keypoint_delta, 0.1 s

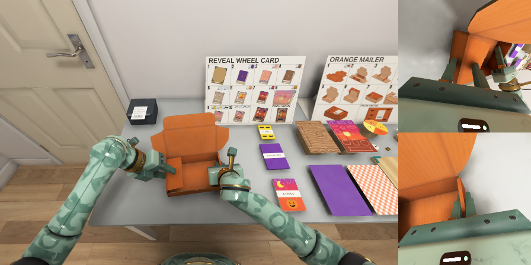R 77 569 301, -9 69 72, 99 0 12, 6. L -110 530 247, 56 82 10, 81 -57 11, 37. Base. Head 0 51. Camera 592, 0 78 63, 100 0 0

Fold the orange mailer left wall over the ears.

R499505498504495505495496504 L516503492474518520476504521 B500500500
